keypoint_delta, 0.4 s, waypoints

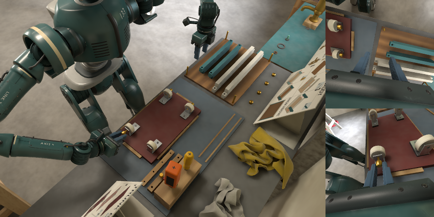R -146 902 518, 54 54 65, 77 0 -64, 15. L 187 767 866, 1 100 0, 65 0 76, 50. Base. Camera 963, 2 81 59, 100 -2 0

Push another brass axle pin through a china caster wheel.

R502500502488500510512500490 L500500499 B500500500
